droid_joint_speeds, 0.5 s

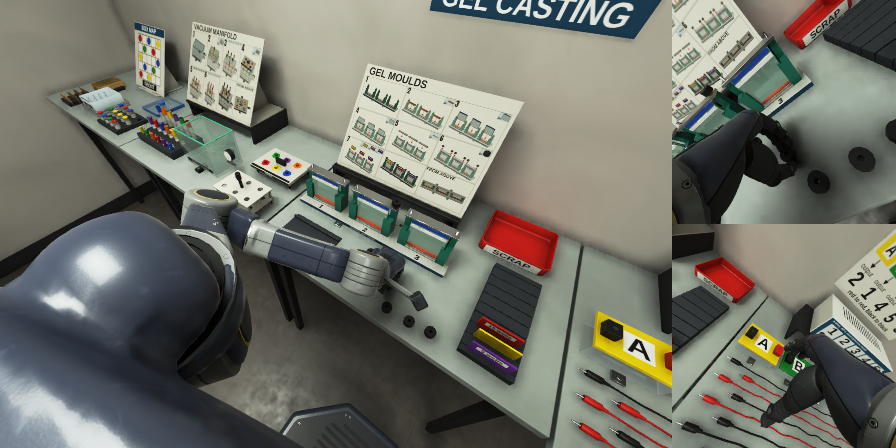R joints 80 66 -63 111 62 -87 17, 452 -360 203, 0 0 -100, 100 0 0, 96, tips 15 -12 123, 21 106 124, 4 106 125, -13 107 122, -28 104 102. L joints 55 63 -115 115 15 -71 80, 435 143 15, 4 0 -100, -100 -1 -4, 20, tips 15 -26 124, 24 -61 125, 6 -60 126, -10 -41 66, -21 -39 59. Torso joints 559. Base. Head 37 49. Camera 94 46 617, 53 40 -75, 60 -80 0

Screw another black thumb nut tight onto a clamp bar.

[0.01, 0.00, 0.00, 0.01, 0.00, 0.00, 0.00, 0.00, 0.000, 0.000, 0.000, 0.000, 0.000, 0.000, 0.000, 0.000, 0.000, 0.000, 0.000, 0.000, 0.000, 0.000, 0.000, 0.05, 0.13, 0.10, 0.05, 0.17, 0.02, -0.07, 0.98, 0.001, -0.035, -0.008, -0.002, 0.020, -0.004, -0.002, 0.004, -0.005, 0.000, 0.000, -0.009, 0.001, 0.000, -0.007, 0.001, 0.000, 0.000, 0.000, 0.00, 0.00]
